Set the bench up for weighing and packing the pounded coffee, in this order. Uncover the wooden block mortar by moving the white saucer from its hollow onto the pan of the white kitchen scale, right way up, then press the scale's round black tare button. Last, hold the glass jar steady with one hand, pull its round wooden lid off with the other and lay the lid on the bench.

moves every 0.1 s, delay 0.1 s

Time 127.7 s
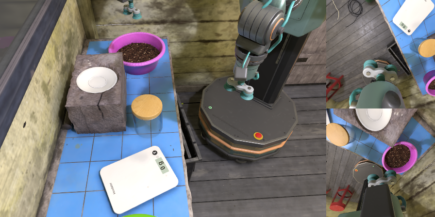C548 R472604455500600501426500567040e520508502 L547610365500600500426500567040e609519400

hold
R496498496499499501500
R489496491498498502500
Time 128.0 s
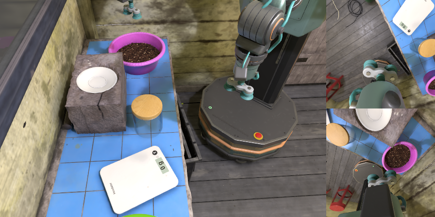C548 R471603455500600500426500567040e520508502 L547610365500600500426500567040e609519400

R481493484496496503500
R473490478494494505500
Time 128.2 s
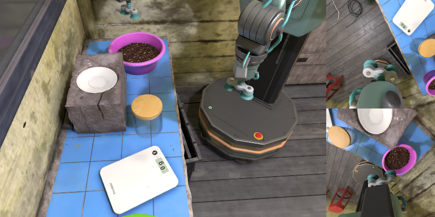C548 R468602452498600498424500565040e519509501 L547610365500600500426500567040e609519400

R468488473493493506500
R464486470492492507500
